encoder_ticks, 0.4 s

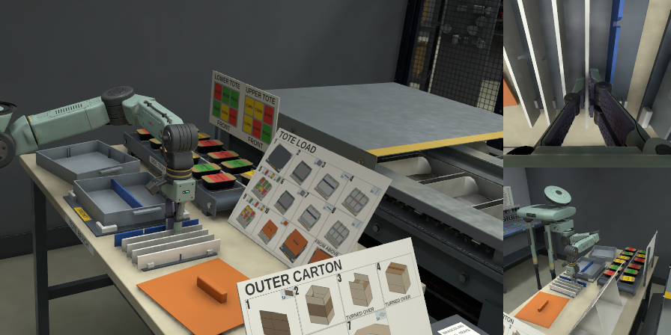R joints 6 107 90 88 -107 -91 -95, 572 -434 857, 0 0 -100, -1 100 0, 3. Torso joints 562. Base. Camera -78 -1677 1549, 54 77 -34, 84 -54 9
2121,3271,3073,3045,827,1016,969,3,562,0,0,2048

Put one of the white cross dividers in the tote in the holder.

2069,3313,3019,3066,781,973,980,0,563,0,0,2048
